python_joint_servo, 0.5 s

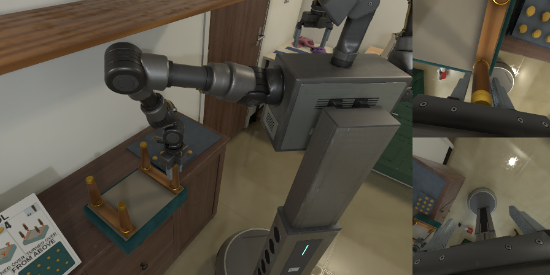R joints 159 8 -123 113 -40 55 -160, 381 -70 581, 0 0 -100, 0 -100 0, 110. L joints 32 112 -102 140 -23 -29 143, 85 502 176, 0 0 -100, 71 -70 0, 43. Torso joints 877. Base. Camera -652 525 970, 76 -14 -64, -14 -99 6
right.servo_j([2.779, 0.145, -2.139, 1.977, -0.705, 0.960, -2.790])
right.gripper.move(0.110)
left.servo_j([0.552, 1.950, -1.778, 2.448, -0.409, -0.499, 2.488])
left.gripper.move(0.043)
torso.move(0.877)
base.move(0.000, 0.000, 0.000)

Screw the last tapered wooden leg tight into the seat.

left.servo_j([0.552, 1.950, -1.780, 2.445, -0.405, -0.496, 2.507])
left.gripper.move(0.001)
